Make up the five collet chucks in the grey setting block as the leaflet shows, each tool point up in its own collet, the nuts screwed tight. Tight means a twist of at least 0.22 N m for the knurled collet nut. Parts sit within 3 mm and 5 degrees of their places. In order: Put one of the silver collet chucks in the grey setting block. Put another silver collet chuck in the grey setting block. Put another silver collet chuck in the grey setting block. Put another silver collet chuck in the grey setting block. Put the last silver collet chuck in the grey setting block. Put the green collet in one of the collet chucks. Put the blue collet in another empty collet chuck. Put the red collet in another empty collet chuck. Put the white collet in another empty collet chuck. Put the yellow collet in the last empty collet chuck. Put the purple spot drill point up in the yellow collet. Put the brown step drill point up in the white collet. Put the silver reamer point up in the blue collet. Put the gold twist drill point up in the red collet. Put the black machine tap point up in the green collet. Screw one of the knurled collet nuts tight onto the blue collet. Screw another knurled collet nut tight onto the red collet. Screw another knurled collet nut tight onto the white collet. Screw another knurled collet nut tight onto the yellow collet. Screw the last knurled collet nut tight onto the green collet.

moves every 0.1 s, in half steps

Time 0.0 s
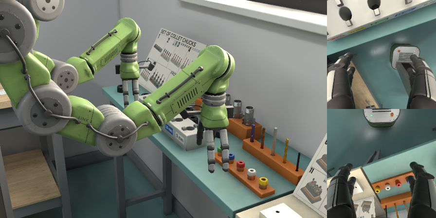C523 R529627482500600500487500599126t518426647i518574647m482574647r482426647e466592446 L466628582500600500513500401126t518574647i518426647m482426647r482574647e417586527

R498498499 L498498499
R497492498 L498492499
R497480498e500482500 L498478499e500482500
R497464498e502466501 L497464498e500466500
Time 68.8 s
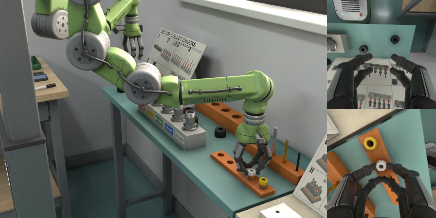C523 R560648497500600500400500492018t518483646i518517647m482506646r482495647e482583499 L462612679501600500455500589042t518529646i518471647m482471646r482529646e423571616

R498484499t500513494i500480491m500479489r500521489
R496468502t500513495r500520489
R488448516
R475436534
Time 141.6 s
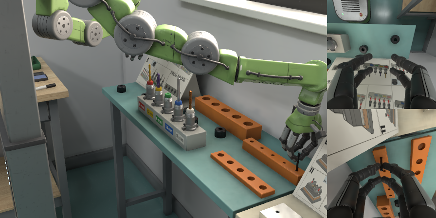C523 R593638499496598517404500474001t518492647i518509647m482506646r482494646e520560494 L462612679501600500455500589042t518529646i518471647m482471646r482529646e423573616

hold
hold
R497488500
R497472500
R497446500
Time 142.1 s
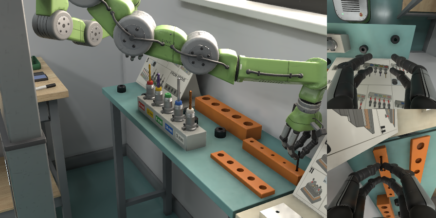C523 R593635499496598517404500474001t518492647i518509647m482506646r482494646e519560494 L462612679501600500455500589042t518529646i518471647m482471646r482529646e423573616

R494418501
R487410513
R471424536
R455448564
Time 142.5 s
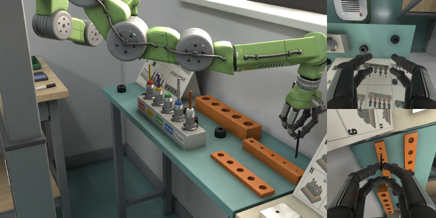C523 R591620501497598517403501474001t518492647i518509647m482506646r482494646e515559496 L462612679501600500455500589042t518529646i518471647m482471646r482529646e423573616

R439466587
R429476602
R427480605
R424480606
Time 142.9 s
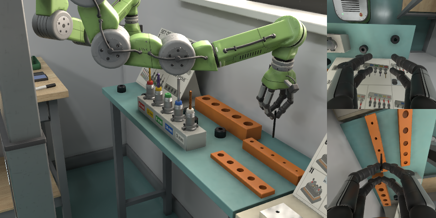C523 R577613522497599517403501474001t518492647i518509647m482506646r482494646e503564505 L462612679501600500455500589042t518529646i518471647m482471646r482529646e423573616

R425480604
R426480602
R426480602
R423480600
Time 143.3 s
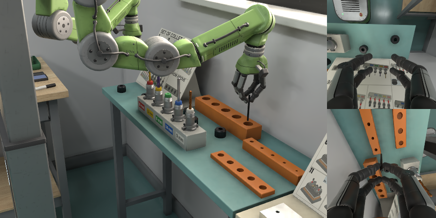C523 R562609544497599517403501474001t518492647i518509647m482506646r482494646e492567513 L462612679501600500455500589042t518529646i518471647m482471646r482529646e423573616

R417480598
R411480590
R404480582
R398480577
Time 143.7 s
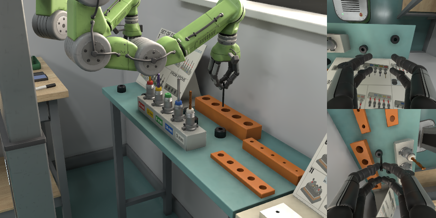C523 R543604564497599517403501474001t518492647i518509647m482506646r482494646e482569518 L462612679501600500455500589042t518529646i518471647m482471646r482529646e423573616

R398480575
R399482573
R398482575
R398480575
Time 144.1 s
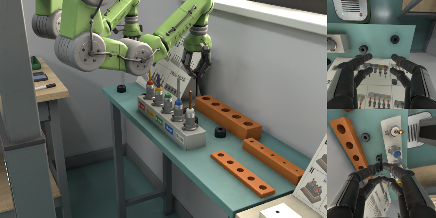C523 R522600580497599517403501474001t518492647i518509647m482506646r482494646e473570521 L462612679501600500455500589042t518529646i518471647m482471646r482529646e423573616

R398478575
R407488566
R421504555
R445518538
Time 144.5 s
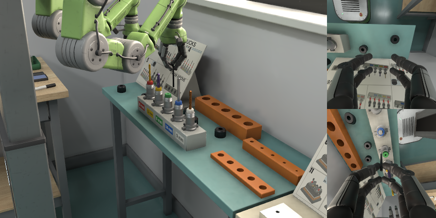C523 R503598595496599516403501474001t518492647i518509647m482506646r482494646e467571526 L462612679501600500455500589042t518529646i518471647m482471646r482529646e423573616

R471530518
R489528504
hold
hold
